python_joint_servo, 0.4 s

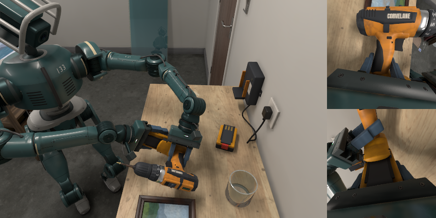R joints 92 1 -101 74 -93 20 99, 532 231 93, 31 81 -50, -16 -47 -87, 72. L joints 93 37 -97 55 124 -69 147, 639 221 70, 18 -53 -83, -72 -64 26, 43. Torso joints 326. Camera 962 -82 695, -60 47 -65, 64 77 -3
right.servo_j([1.608, 0.017, -1.769, 1.297, -1.629, 0.344, 1.724])
right.gripper.move(0.072)
left.servo_j([1.628, 0.651, -1.687, 0.955, 2.168, -1.201, 2.558])
left.gripper.move(0.043)
torso.move(0.326)

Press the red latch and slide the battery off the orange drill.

right.servo_j([1.687, 0.153, -1.775, 1.541, -1.835, 0.368, 1.993])
right.gripper.move(0.062)
left.servo_j([1.629, 0.665, -1.679, 0.967, 2.173, -1.195, 2.553])
left.gripper.move(0.033)
